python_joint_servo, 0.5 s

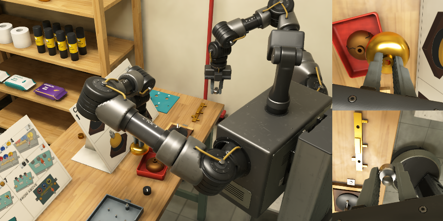R joints 125 37 -125 115 -67 20 -149, 484 -286 991, 0 0 -100, -74 -67 0, 23. L joints 114 22 -112 110 -71 17 -92, 494 163 967, 0 0 -100, 100 4 0, 17. Torso joints 692. Base. Camera -363 864 1929, 57 -57 -59, -71 -71 -1
right.servo_j([2.187, 0.642, -2.184, 2.009, -1.174, 0.342, -2.597])
right.gripper.move(0.023)
left.servo_j([1.993, 0.385, -1.960, 1.916, -1.232, 0.290, -1.597])
left.gripper.move(0.017)
torso.move(0.692)
base.move(0.000, 0.000, 0.000)

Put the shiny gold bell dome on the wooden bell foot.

right.servo_j([2.187, 0.643, -2.183, 2.010, -1.173, 0.342, -2.596])
right.gripper.move(0.000)
left.servo_j([1.968, 0.077, -1.897, 1.695, -1.229, 0.353, -1.487])
left.gripper.move(0.000)
